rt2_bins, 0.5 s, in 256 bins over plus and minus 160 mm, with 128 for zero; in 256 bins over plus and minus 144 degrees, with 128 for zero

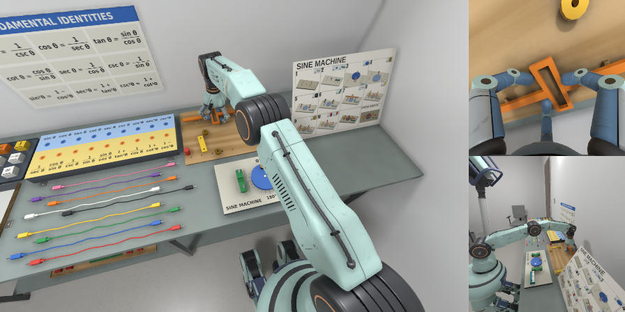R 664 127 14, 1 1 -100, 81 58 1, 47, tips 0 -31 133, 28 16 132, -27 15 133. Base. Camera 45 193 635, 53 -13 -84, -24 -97 0

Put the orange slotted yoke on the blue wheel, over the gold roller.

0 128 128 128 128 128 128 208 128 135 124 119 123 125 137 123 125 128 128 128
